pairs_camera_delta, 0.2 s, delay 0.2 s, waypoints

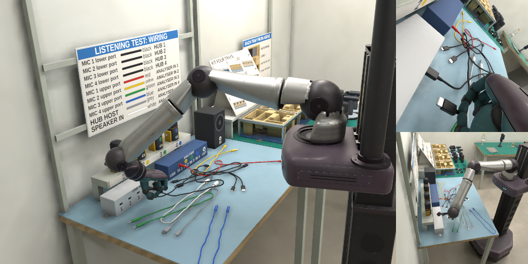R -139 226 1370, 21 91 35, 64 -40 66, 0, tips 16 38 107, 19 52 109, 7 45 62, -10 43 56, -22 42 51. Base. Camera 729, -4 -93 -35

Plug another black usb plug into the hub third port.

position x=-14 y=+5 z=+13 rotation rx=-0.7 ry=+0.5 rz=-0.6 thumb thumb_x=+3 thumb_y=+16 thumb_z=-10 index index_x=+2 index_y=-14 index_z=-10 middle middle_x=+0 middle_y=+0 middle_z=+0 ring ring_x=+0 ring_y=-1 ring_z=+1 little little_x=+0 little_y=+0 little_z=+0 | base forward=+0 left=+0 turn_left=+0.0
